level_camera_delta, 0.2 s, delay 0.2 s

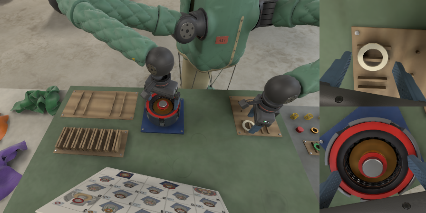R -14 524 387, 1 100 0, -91 0 41, 110. L 352 587 313, 0 100 0, 26 0 97, 69. Camera 629, -4 82 57, 100 5 0

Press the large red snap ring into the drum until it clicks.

R501510501500500500500 L500500500500500500500
